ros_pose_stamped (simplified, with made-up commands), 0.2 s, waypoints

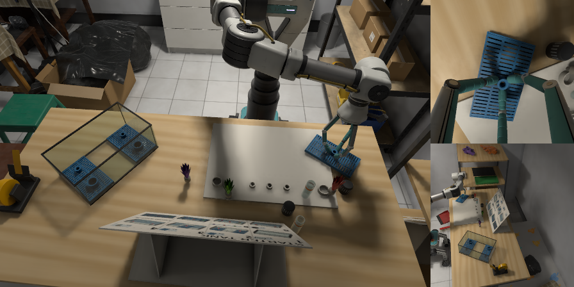R 493 233 33, 18 -4 -98, 68 -72 15, 18, tips 0 -14 200, 14 9 200, -13 8 200. Base. Camera 1099 -83 795, -61 -10 -79, -14 99 -2
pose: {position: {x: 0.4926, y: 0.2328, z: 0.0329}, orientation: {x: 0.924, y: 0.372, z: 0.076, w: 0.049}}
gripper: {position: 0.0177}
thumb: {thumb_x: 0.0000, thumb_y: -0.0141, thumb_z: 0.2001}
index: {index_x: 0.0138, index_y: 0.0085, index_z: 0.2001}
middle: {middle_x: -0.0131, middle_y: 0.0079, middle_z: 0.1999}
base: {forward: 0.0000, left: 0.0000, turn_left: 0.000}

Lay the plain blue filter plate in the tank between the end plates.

pose: {position: {x: 0.4927, y: 0.2327, z: 0.0328}, orientation: {x: 0.924, y: 0.372, z: 0.076, w: 0.050}}
gripper: {position: 0.0010}
thumb: {thumb_x: 0.0000, thumb_y: -0.0038, thumb_z: 0.1955}
index: {index_x: -0.0006, index_y: 0.0001, index_z: 0.1941}
middle: {middle_x: 0.0004, middle_y: -0.0005, middle_z: 0.1939}
base: {forward: 0.0000, left: -0.0002, turn_left: 0.000}
